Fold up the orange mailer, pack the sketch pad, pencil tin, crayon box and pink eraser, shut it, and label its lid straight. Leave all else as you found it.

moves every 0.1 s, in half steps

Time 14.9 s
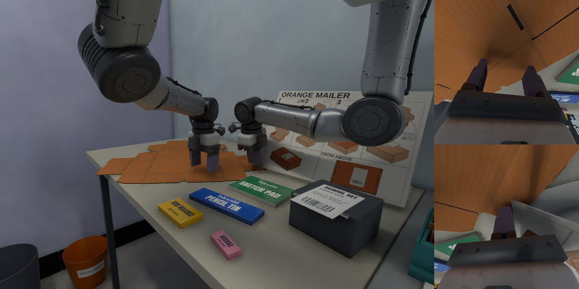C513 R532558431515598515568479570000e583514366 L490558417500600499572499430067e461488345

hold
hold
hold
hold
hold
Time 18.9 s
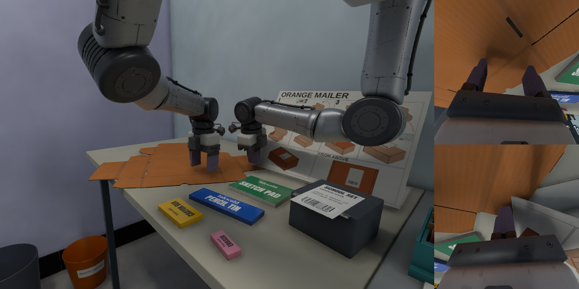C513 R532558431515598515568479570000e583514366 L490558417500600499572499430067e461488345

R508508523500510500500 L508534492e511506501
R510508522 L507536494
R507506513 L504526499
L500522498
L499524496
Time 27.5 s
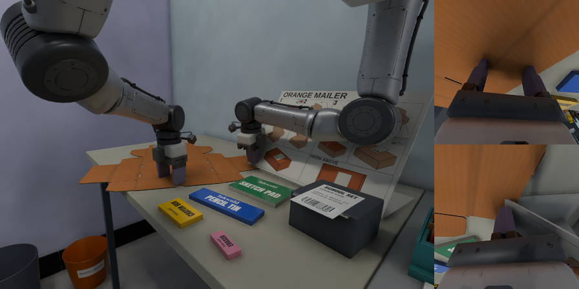C513 R532558435513598514568480571000e583514369 L467563403501600501572500431066e446487329

hold
hold
hold
hold
R515510500501512496500 L487536474497498503500
R513510503501524496500 L489536472497494503500
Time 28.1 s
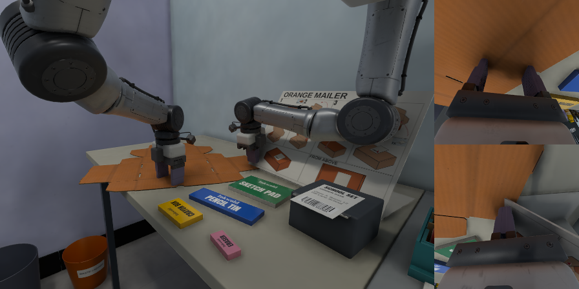C513 R532558435515598514572480567000e582514369 L465563403500600501572500431066e446487329

R511510503501530498500 L499536473496492501500
R513510503501530498500 L503534472496492501500
R511510501500530498500 L507534469496492501500
R511510501500528500500 L509534469498492500500
R509510504502518500500 L511534468498490500500
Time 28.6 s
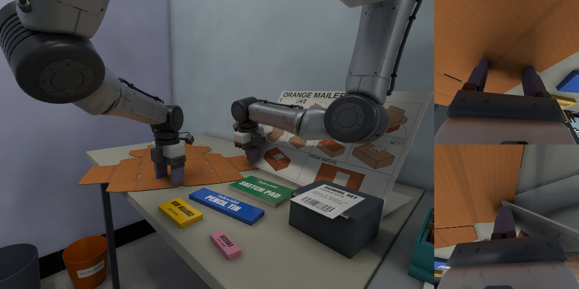C513 R531558437518598510586480547000e575513368 L465563402501600501575500434066e446488328

R510510506 L511534468
R508508508 L513534470496492501500
R509508510 L514534472496492501500
R507508513500502498500 L515534471498492500500e506508490
R507508513 L515534471498494500500
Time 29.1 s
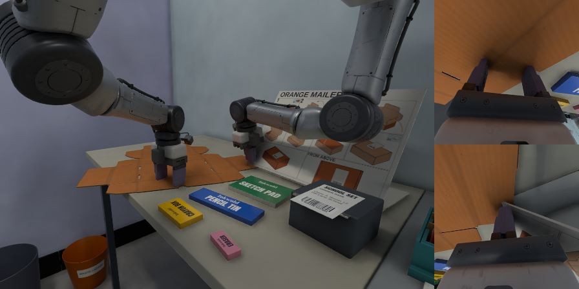C513 R530558439518598509587480546000e574513370 L466563400500600500580500439066e446488326

R507508513 L516534473498494500500
R509508512 L516532473498494500500
R509508512 L518532473498492500500
R508508515 L516532473498492500500
R508508515 L516532473498494500500
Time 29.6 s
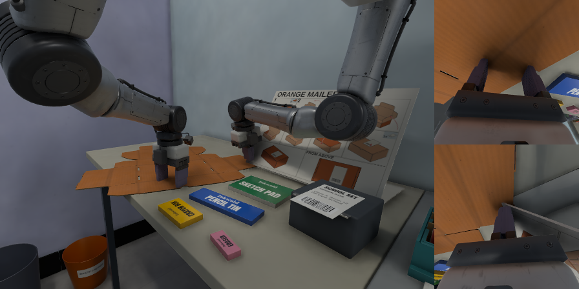C513 R529558441518598509587480546000e572513372 L468563399500600500582500443066e446488325

R508508515 L516532473498494500500
R507508513 L516532473498494500500
R507508513 L516532473498494500500
R508508515 L516532475498494500500
R508508515 L516532475498494500500
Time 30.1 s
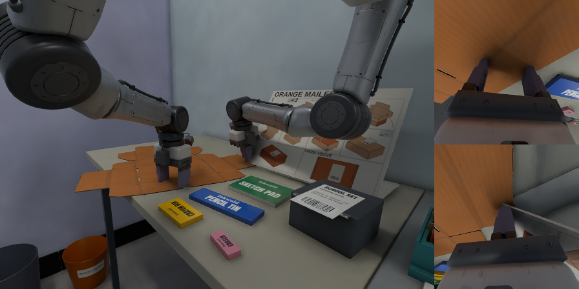C513 R528558445518598509587480546000e571512375 L469563397500600500586500448066e446489324

R510510514 L515530476498494500500
R510510514 L515530476498494500500
L513530476
R512508507 L511530479
hold
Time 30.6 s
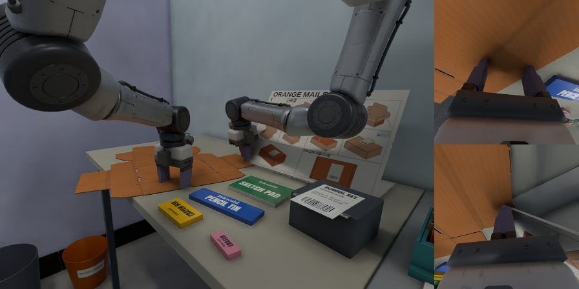C513 R527558447518598509587480546000e570512377 L470563397500600500587500451067e447490323

L509530479498500500500
hold
hold
hold
R514510499
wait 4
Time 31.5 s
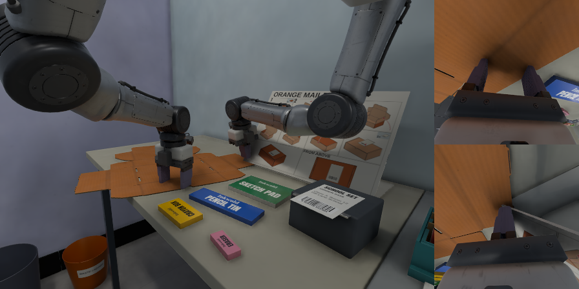C513 R527558447518598510587480546000e570512377 L471563397500600501588500452066e447490323

hold
hold
R514512499 L499532480
R516512498 L490532478
R516512500 L482534478
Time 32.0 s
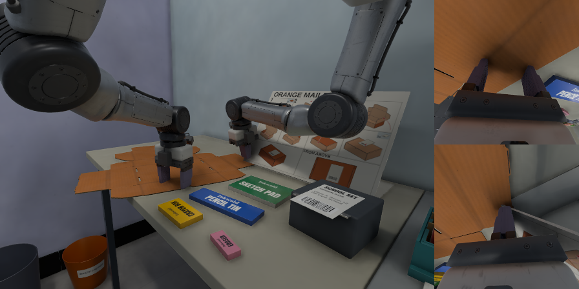C513 R528558447518598510587480546000e570512377 L471563397501600501588500452066e446490322

R516510500 L475534475
L473534476
R515510502
hold
R516510504 L473534476
hold
R517510504 L473534474
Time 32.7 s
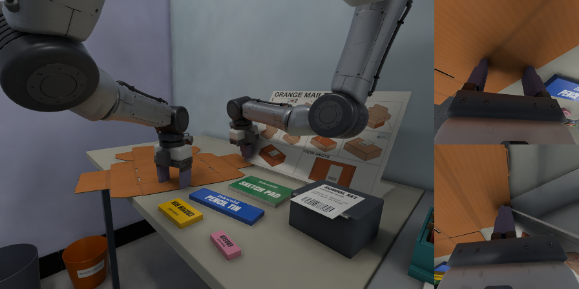C513 R528558447517598510586481546000e570512378 L470563397501600502587500451066e446490322

R517510504
hold
R518510506
R520510505 L475534473
R520510505
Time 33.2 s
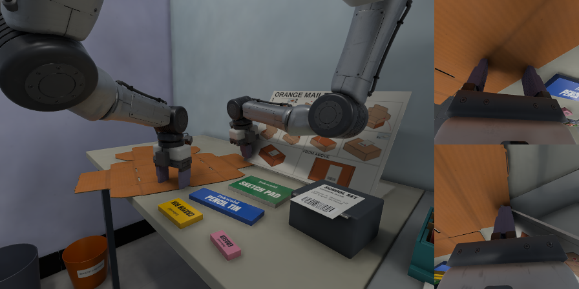C513 R528557448517598509586481546000e570512378 L470563396501600502587500450066e446489322

R520512505
hold
R522514505 L477534473
L477534473
hold
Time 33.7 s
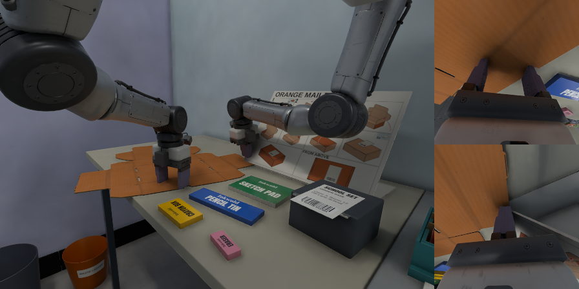C513 R528557448516598510586481546000e570512378 L469563396501600502587500450066e445489322

R523516502 L477534473
L477534473
R523516502
R524516504 L477534473
hold
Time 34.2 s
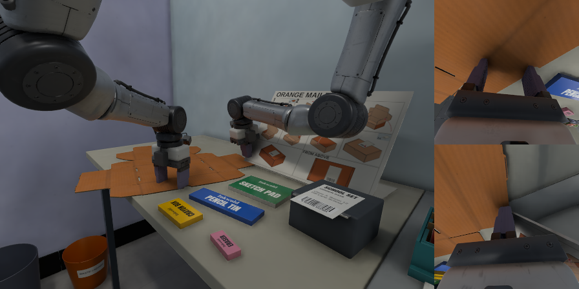C513 R528557449516598510586481546000e570512378 L469563396501600502587500450067e445489322

L479534472
hold
R523516500
hold
hold
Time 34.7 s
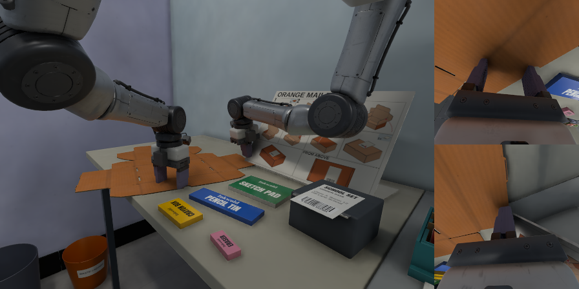C513 R528557449517598510587481546000e570512378 L468563396501600502587500450067e445489322

hold
hold
hold
hold
hold
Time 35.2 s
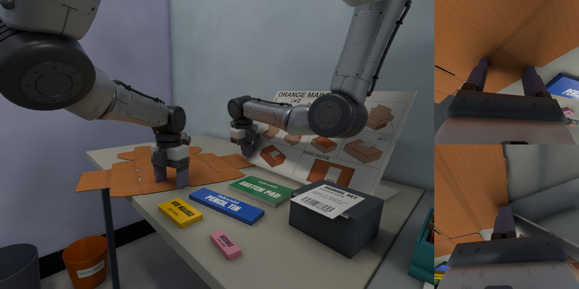C513 R529557449517598509587481546000e570512378 L468563396501600502587500450067e445489321

hold
hold
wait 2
R523516500 L481536472
L478536470
R525516500 L476538469
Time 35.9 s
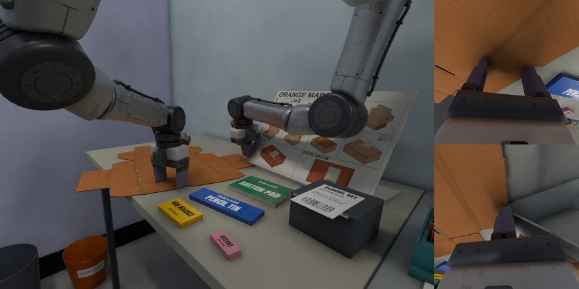C513 R529557449517598509587481545000e570512378 L468563396501600502587500450067e445489321

L473538468
R525516500
L473540468
hold
hold
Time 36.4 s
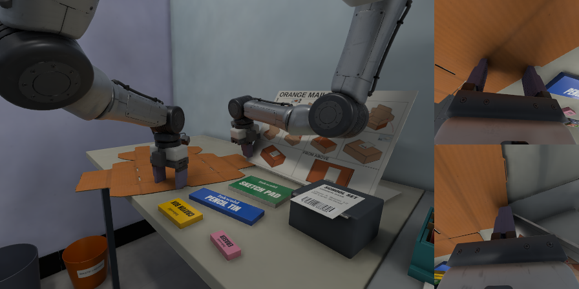C513 R529557448517598509587481545000e571512378 L467563396501600502587500450067e445489321

hold
hold
R523516502
hold
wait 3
R525516502 L478540468
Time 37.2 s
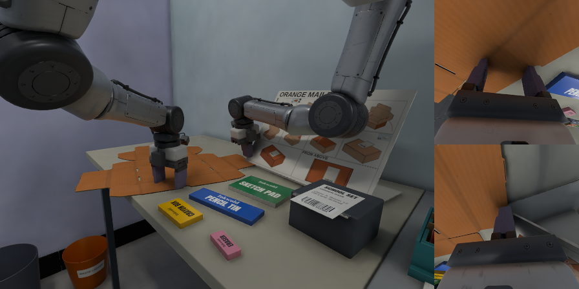C513 R529557448517598509587481545000e571512378 L467563396501600502587500450067e445489321

hold
hold
L478540468
hold
hold
L478540468
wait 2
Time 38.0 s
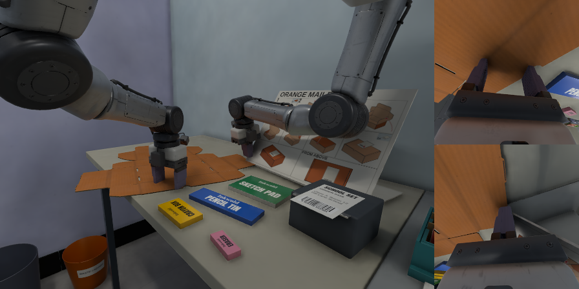C513 R529557448517598509587481545000e571512378 L467563396501600502587500450067e445489321

R525516502 L478540468
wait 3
L478540468
hold
hold
R526516504
hold
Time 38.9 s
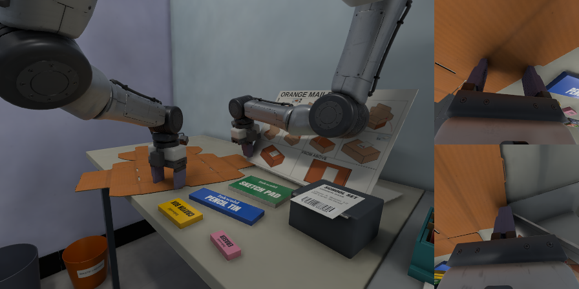C513 R529557448516598509587481545000e571512378 L466563396501600502587500450067e444489321

hold
hold
L480540468
hold
hold
L480540468
R528518503
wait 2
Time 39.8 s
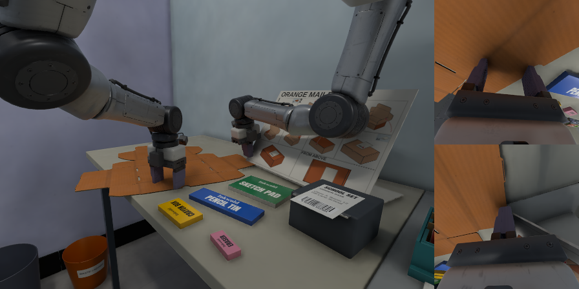C513 R530557448516598509587481545000e571512378 L466563396501600502587500450067e444489321

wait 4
L480540468
hold
R528518503
hold
hold
hold
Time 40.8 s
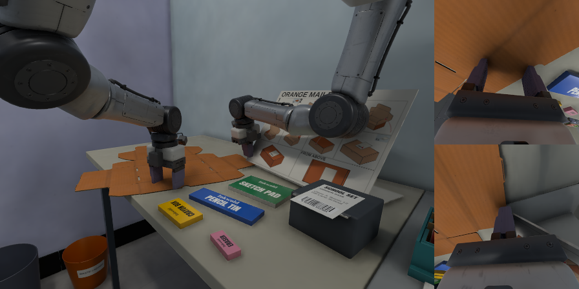C513 R530557449516598509587481545000e571512378 L465563396501600502587500450067e444489321

hold
R528518503
hold
R530518503
hold
L482540468
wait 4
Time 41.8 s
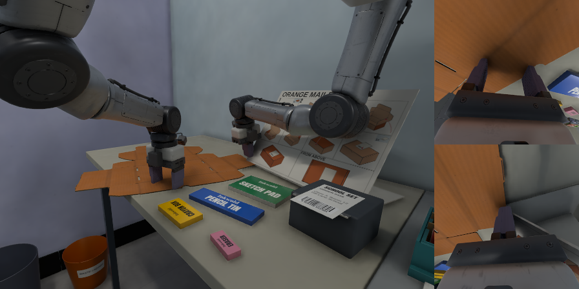C513 R530557448516598509587481545000e571513378 L465563396501600502587500450067e444489320

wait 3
R530518505
hold
L483540467
hold
hold
L484540469
hold
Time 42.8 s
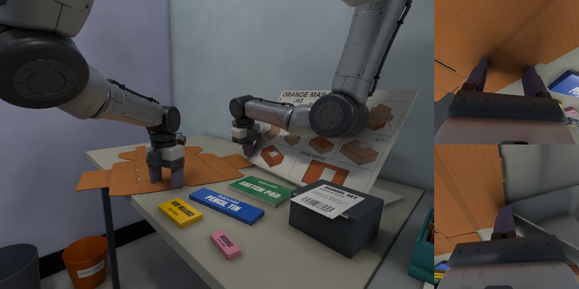C513 R530557449516598509587481545000e571513378 L465563396501600502587500450067e444489320

hold
hold
hold
hold
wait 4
L495538470
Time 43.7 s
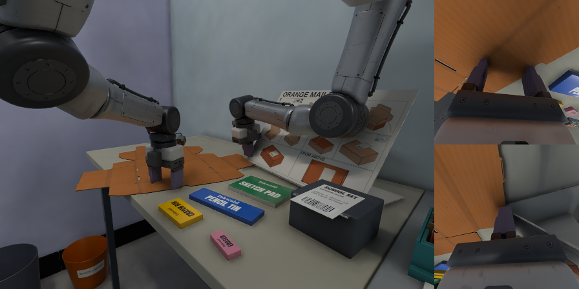C513 R530557449517598509587481545000e571513378 L465563396501600502587500451067e444489320

L501538473
L509538469494496501500
L515538461494494501500
L520538456496492501500
L523540451496492501500
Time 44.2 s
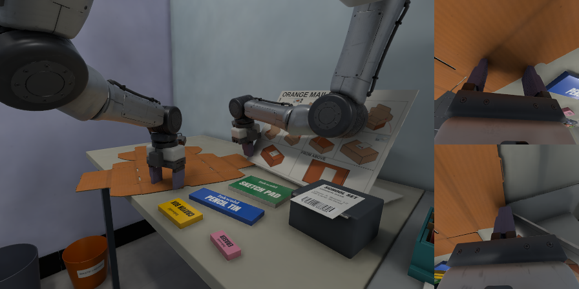C513 R530556449517598509587481545000e572513378 L466563395501600502589500454066e445489319

L524540449494494501500
L524540449494494501500
L526540448494494501500
L524540449494494501500
L514540455
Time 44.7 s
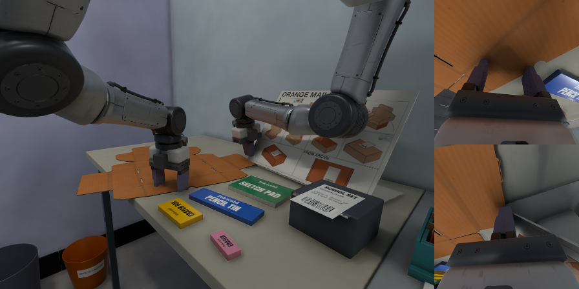C513 R531556450518598509587480546000e572513378 L469563391500600502592501460066e445491316

L502540460
R524520496 L495540462
L489540464
L487540464
hold
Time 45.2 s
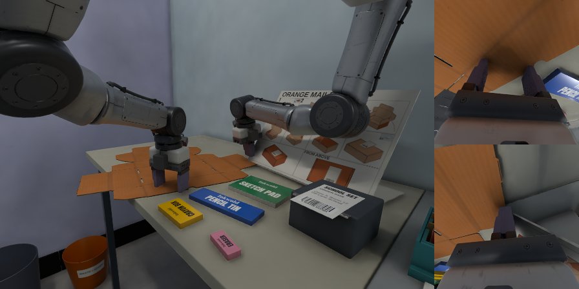C513 R531556449518598509587480546000e572513378 L469563391501600503591500459066e445491315

hold
R523520500 L487540464
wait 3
L487540464
hold
hold
L487540464
hold
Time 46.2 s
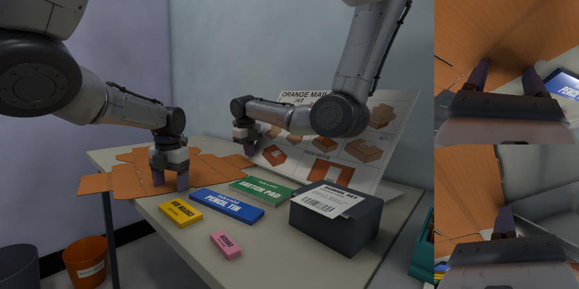C513 R531557449517598509587481546000e572513378 L469563390501600503591500459066e444491315

hold
hold
R525518502 L487540464
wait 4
L487540464
hold
hold
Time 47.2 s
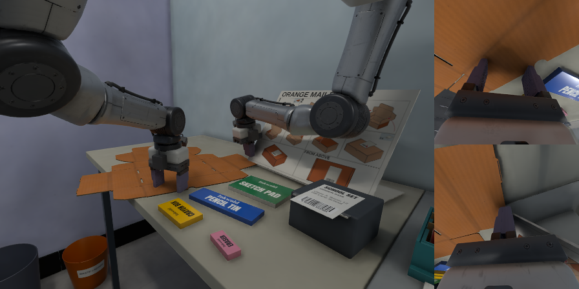C513 R531557449517598509587481545000e572513378 L469563390501600503591500458067e444491315

hold
hold
R526520504
L487540464
hold
hold
hold
R528518503
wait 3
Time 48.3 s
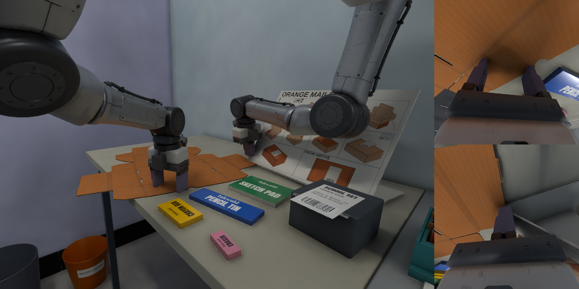C513 R531556449517598509587481545000e572513378 L468563390501600503591501458067e444491314

hold
L487540464
hold
hold
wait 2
R528520505
